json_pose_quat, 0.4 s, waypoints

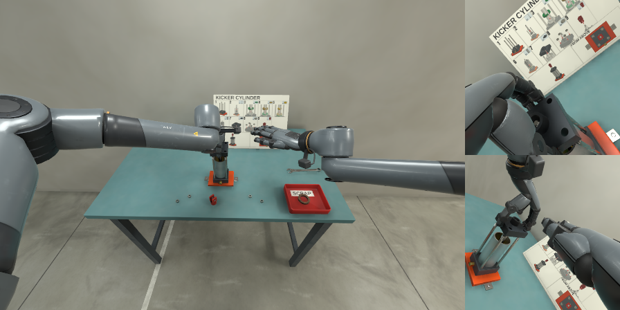R 579 -136 239, 26 23 -94, 73 59 35, 28, tips 58 103 74, 33 142 96, 6 153 101, -22 144 97. L 664 54 199, 1 0 -100, -100 2 -1, 66, tips 17 -6 124, 27 -89 125, 6 -88 125, -14 -43 57. Base. Head 0 42. Camera 134 0 635, 74 0 -67, 0 -100 0
{"right": {"position": [0.579, -0.136, 0.239], "rotation": [0.070, 0.424, 0.888, 0.162], "gripper": 0.028, "thumb": [0.058, 0.103, 0.074], "index": [0.033, 0.142, 0.096], "middle": [0.006, 0.153, 0.101], "ring": [-0.022, 0.144, 0.097]}, "left": {"position": [0.664, 0.054, 0.199], "rotation": [0.002, -0.700, 0.714, -0.002], "gripper": 0.066, "thumb": [0.017, -0.006, 0.124], "index": [0.027, -0.089, 0.125], "middle": [0.006, -0.088, 0.125], "ring": [-0.014, -0.043, 0.057]}, "base": [0.000, 0.000, 0.000], "head": [0.001, 0.733]}

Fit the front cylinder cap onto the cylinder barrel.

{"right": {"thumb": [0.057, 0.103, 0.074], "index": [0.034, 0.142, 0.096], "ring": [-0.022, 0.144, 0.098]}, "left": {"position": [0.663, 0.053, 0.189], "gripper": 0.051, "thumb": [0.019, -0.031, 0.122], "index": [0.026, -0.076, 0.125], "middle": [0.006, -0.076, 0.124], "ring": [-0.013, -0.042, 0.057]}, "head": [0.002, 0.733]}
